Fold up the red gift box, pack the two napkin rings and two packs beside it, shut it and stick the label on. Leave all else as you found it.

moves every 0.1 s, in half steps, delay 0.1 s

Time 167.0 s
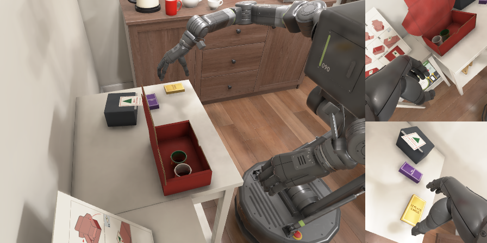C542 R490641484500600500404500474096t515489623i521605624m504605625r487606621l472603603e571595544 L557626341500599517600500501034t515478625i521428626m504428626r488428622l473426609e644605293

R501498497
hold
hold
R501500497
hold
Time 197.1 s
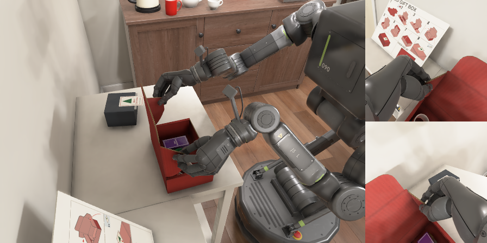C542 R480617409446557438424499565000t518539623i522553624m503550624r488547620l472552609e554631485 L496617352422557525531501595000t516462623i520450625m502452624r488451620l473451609e600637336

R525506459497522504500 L500506541498478505500t503469484i498525487m502506497r500501500e476492523
R535516473496508514500 L517516534494490515500i498523488e513514507
R545528486495498524500 L531528531495500524500e548540503
R545536491492492527500t498530484i498484492m503487492 L534536529494506526500t500470485e565550505
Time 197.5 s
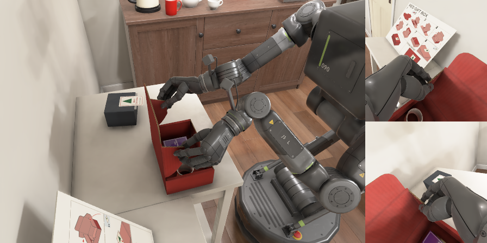C542 R484618406431549447437495577000t518539623i522555624m502550625r488547619l472552609e557635477 L498618357413549510514505599000t518462623i521448626m503451624r488452620l473451609e599639341

R543540490491492525500 L532540528492508527500
R540544489491490525500e538532539 L528544526491508525500
R536544487494490526500t500531483i494485493m502491496e536526535 L525550525493508524500
R533548486494490526500e536524532 L523554521493508524500
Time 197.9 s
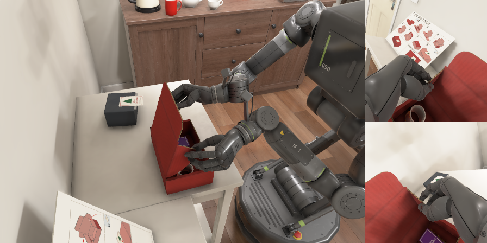C542 R490623408424533445439488578000t521540623i526556624m503550624r488547619l472552609e563640483 L504623358406533508513513598000t518462623i522447626m503451625r488452620l473451609e609645341

R525548491495492524500 L519552517492506523500
R515540498495492519500t499528485i499483493m502487494 L512546509494506517500t499471485i497526487r500501500
R507534505497492515500 L506538503496506514500
R504528507496492514500t497528485m500485492 L505536497495506512500t499471486i497528485m502508496
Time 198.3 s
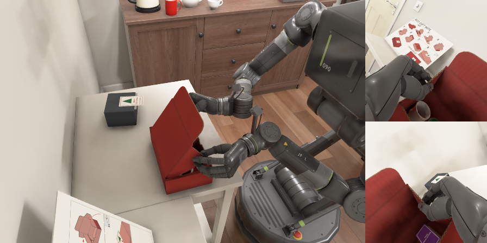C542 R495631409420519443440481578000t523541622i520555624m508554626r488547619l472552609e569644488 L509629359402518507511519598000t518462623i521447626m503451625r488453620l473451609e620650340

R505520504497492511500i500486494m497483490 L505532497495506507500
R504514500498494505500
Rm504489494
L497512499500502496500
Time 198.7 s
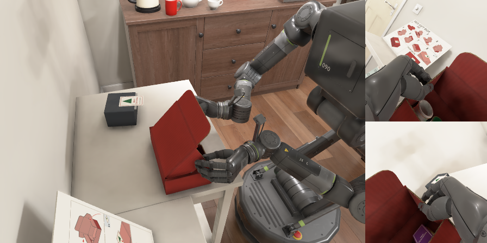C542 R495633411420512441440478577000t522542622i522555624m502551625r488547619l472552609e572645492 L510632359401511509511522597000t518463623i521449626m506451625r488453620l473451609e624650339

R499502494 Lt498470485m499508495r500501500
Rt494528485i498488494m499485491
Ri498488495m498483491
Rm499485491 Lt498477490i498520490m500506497
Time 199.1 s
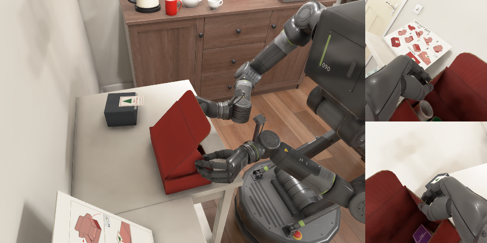C542 R495633411420512441440478577000t522542622i522555624m503552625r488547619l472552609e572645492 L510632359401511508511522597000t517463623i521449626m504451624r488454620l473451609e624651339

Ri498487494m503488494 Lt499492497i499507497m501502499
Lt500501500i500499500m501499500r500499500l500499500
Ri499487494m499484491 Lt500501500i500499500m501498500r500498500l500498500
Rm497482489 Lt500501500i500498500m500497500r500497500l500497500
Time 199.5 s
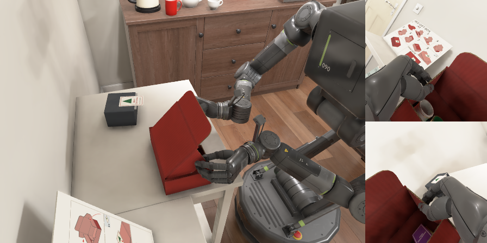C542 R495633410420513441440478577000t521541622i520555624m507554626r488547619l472552609e572645492 L510633359401512509511522597002t518465624i521446626m505450625r488453620l473450609e624651339

Lt499502499m500497500r500497500l500497500
Rt496527485m500483490 Lt499505500i500492500m500493500r500492501l499493500
Lt498506501i500488500m500490501r500491501l499489500
Rm501485492 Lt498503501i500492499r500490501l500491500
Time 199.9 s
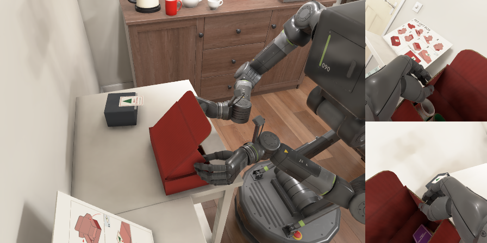C542 R495633410420512441440478577000t520542622i521555624m504552625r488547619l472552609e572645492 L510634359401513509512522597010t517468623i521441626m505444624r488447620l473445609e624650339

Rm502487493 Lt498499500i500498499r499492501l500493500
L504498500t499498500i500502500m499499500
L519496501
Rt495527486m503489495 L538496502m500499500r500499500l500498500
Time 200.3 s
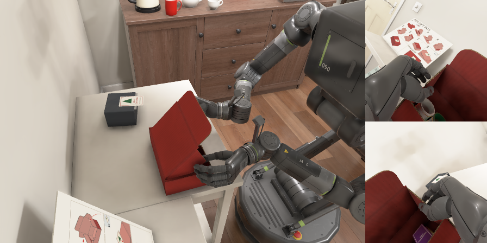C542 R495633410420512441440478577000t520542622i521555624m501551625r488547619l472552609e572645492 L510634359401513510512522597016t515469624i521437626m504438625r487438621l472436609e624650339

L548492496498504497500l500499500e535498473
L548488487495506491500t500503500i500498500m500497500r500497500l500497500e537488456
L532480471489512485500i500497500m500497500
L513474461486518478500
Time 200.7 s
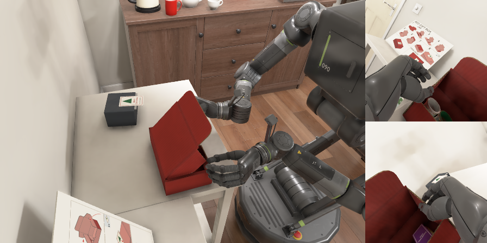C542 R495633410420512441440478577000t520542623i521555624m502551625r488547619l472552609e572646492 L519632358402517512516523596019t515470624i521437626m504436625r487436621l472433609e631650334

L494466457482524476500t500503500i500497500m500497500r500497500l500497500
Rt494527486m503489494 L483464461481524474500
L477462463481524474500t500504500i500496500m500496500r500496500l500496500
L474460462482524471500t500502500i500498500m500498500r500498500l500498500
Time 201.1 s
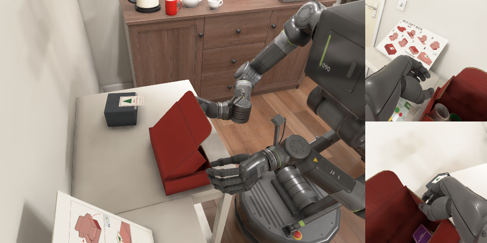C542 R495633410420513441440478576000t520542623i521555624m502552625r488547619l472552609e572645492 L517626349410537524537531588026t515474624i521433626m504432625r487432621l473430609e631637316

L474460462482524471500t500504500i500496500m500496500r500496500l500496500
L474460466483522473500t500502500i500498500m500498500r500498500l500498500
Rt493526485m503488493 L475462480483522473500t500504500i500496500m500496500r500496500l500496500
L474460494483522473500i500498500m500498500r500498500l500498500e459424463
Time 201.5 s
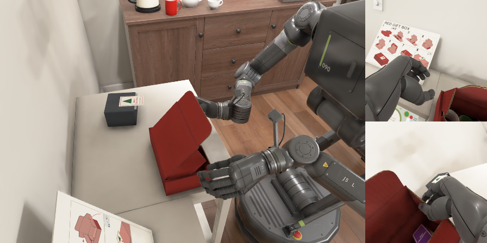C542 R495633410420513441440478576000t520542623i521555624m502552625r488547619l472552609e572645492 L513620343422554531553533578033t515477624i521429626m504429625r487429621l473426609e627625306

L474458515482524471500t500504500i500496500m500496500r500496500l500496500
L474456528480524472500t500502500i500498500m500498500r500498500l500498500
L474458535481524474500t500504500i500496500m500496500r500496500l500496500
Rt492526486m503489494 L475458537483524473500t500502501i500498500m500498500r500498500l500498500
